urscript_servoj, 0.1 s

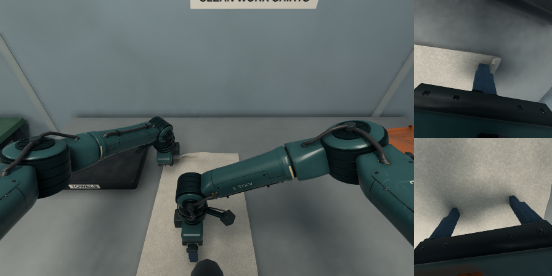R joints 79 5 -114 91 -102 65 0, 369 34 816, 0 1 -100, -100 0 0, 100. L joints 73 13 -100 45 76 -55 -50, 646 138 820, 29 0 -96, 96 1 29, 0. Torso joints 445. Base. Head 0 40. Camera 114 0 1383, 77 0 -64, 0 -100 0
servoj([1.3801, 0.0871, -1.9969, 1.5808, -1.7818, 1.1327, 0.0062]) # right
rq_move(23) # right
servoj([1.2761, 0.2255, -1.7412, 0.7895, 1.3254, -0.9621, -0.8665]) # left
rq_move(255) # left
set_torso([0.445])
set_base([0.000, 0.000, 0.0000])
set_head([0.0005, 0.6993])

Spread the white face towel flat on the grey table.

servoj([1.3756, 0.0894, -2.0069, 1.6282, -1.8023, 1.1351, 0.0551]) # right
